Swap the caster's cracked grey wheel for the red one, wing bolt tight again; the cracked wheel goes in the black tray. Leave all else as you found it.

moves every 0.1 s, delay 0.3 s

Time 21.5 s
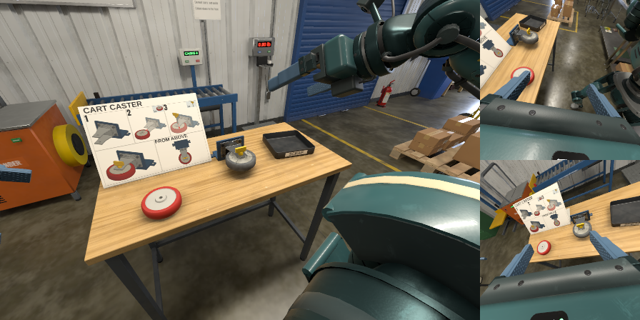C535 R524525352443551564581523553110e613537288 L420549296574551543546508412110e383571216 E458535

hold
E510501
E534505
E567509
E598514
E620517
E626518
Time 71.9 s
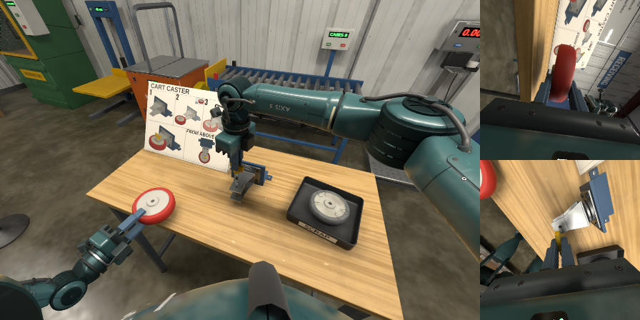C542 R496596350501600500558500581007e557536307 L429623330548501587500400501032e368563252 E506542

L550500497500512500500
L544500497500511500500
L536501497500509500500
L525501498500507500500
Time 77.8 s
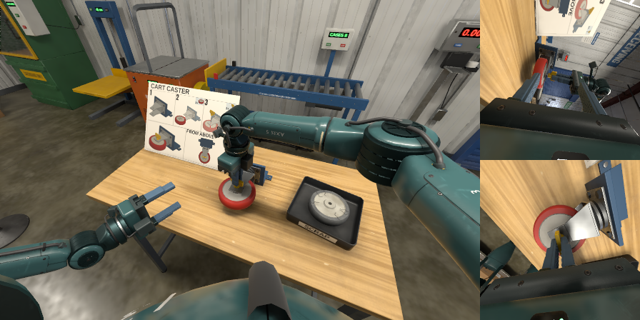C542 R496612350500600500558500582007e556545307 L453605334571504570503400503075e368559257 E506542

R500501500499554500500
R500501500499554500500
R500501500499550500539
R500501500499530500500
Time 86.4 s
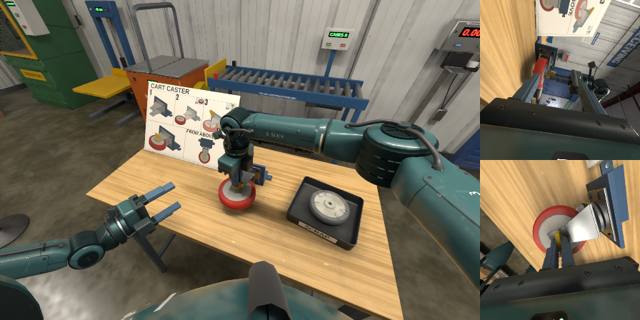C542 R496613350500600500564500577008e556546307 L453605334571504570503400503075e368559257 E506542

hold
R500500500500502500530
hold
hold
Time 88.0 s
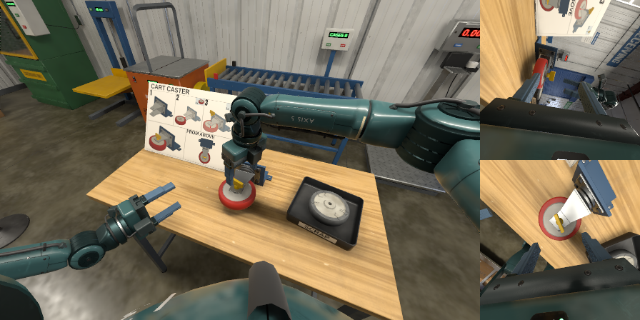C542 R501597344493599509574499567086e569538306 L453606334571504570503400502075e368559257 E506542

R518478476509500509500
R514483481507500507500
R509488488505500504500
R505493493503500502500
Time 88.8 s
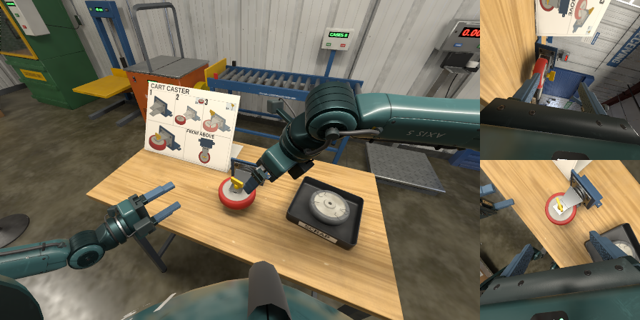C542 R513580326472591531574499567110e602531292 L453605334571504570503400503075e368558257 E506542

hold
hold
hold
hold
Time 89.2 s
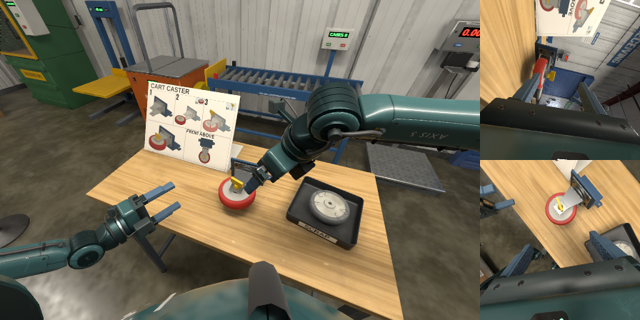C542 R513580326472591531574500567110e602531292 L453605334571504570503400503075e368558257 E506542

hold
hold
hold
hold
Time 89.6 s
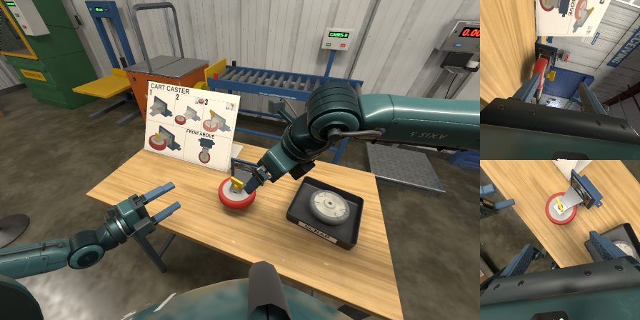C542 R513580326472591531574500567110e602531292 L453605334571504570503400503075e368558257 E506542

hold
hold
hold
hold
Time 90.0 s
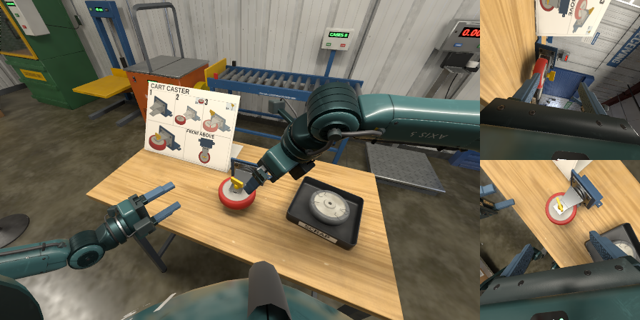C542 R513580326472591531574500567110e602531292 L453605334571504570503400503075e368558257 E506542

done
